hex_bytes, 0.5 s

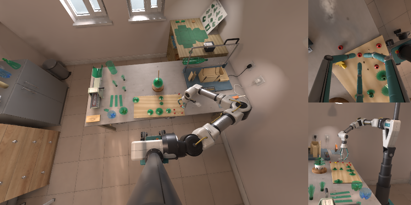R 308 1094 411, 0 100 0, -81 0 -59, 30, tips 0 -22 199, 19 10 199, -19 11 200. Base. Camera 1154, -1 93 37, 100 1 0

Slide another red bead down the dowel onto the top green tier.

7F47F8982800800800D32800800800800800800800800800800800800
